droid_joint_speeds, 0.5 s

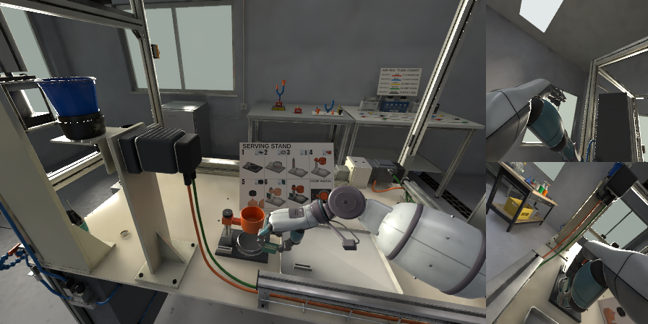R joints 88 44 -67 105 102 -51 -49, 668 4 102, 10 30 -95, -5 95 29, 23, tips 22 28 153, 22 88 154, 8 56 78. L joints 139 119 -40 135 -125 73 -98, 293 619 769, 93 27 -25, 0 -68 -73, 119, tips 21 14 152, 30 -130 154, 6 -130 154. Torso joints 427. Base. Head 10 27. Camera 229 15 600, 88 15 -45, 17 -98 0

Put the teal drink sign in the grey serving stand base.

[0.08, -0.36, -0.10, -0.14, -0.27, 0.07, 0.28, 0.93, 0.000, 0.000, 0.000, 0.000, 0.000, 0.000, 0.000, 0.000, 0.000, 0.00, 0.00, 0.01, 0.00, 0.00, 0.01, 0.00, 0.00, 0.000, 0.000, 0.000, 0.000, 0.000, 0.000, 0.000, 0.000, 0.000, -0.001, 0.000, 0.000, 0.000, 0.00, 0.00]
